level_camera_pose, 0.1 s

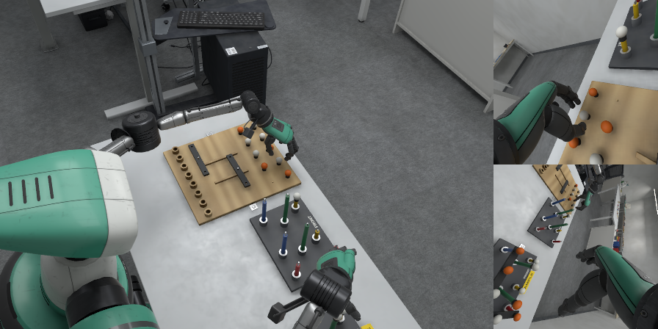R 204 883 396, 54 84 -4, -15 13 98, 96, tips 15 -12 123, 21 106 124, 4 106 125, -13 107 122, -28 104 102. L 113 1162 984, 0 100 0, -97 0 24, 37, tips 15 -21 124, 24 -72 125, 7 -73 125, -10 -40 66, -21 -39 60. Base. Camera 1211, 0 78 63, 100 -1 0
R551721349554584496485513598096t500500500i500500500m500500500r500500500l500500500 L528791496500600500403500524037t500500500i500500500m500500500r500500500l500500500 B500500500

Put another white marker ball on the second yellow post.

L528794496500600500403500524029t500497500i500503500m500504500
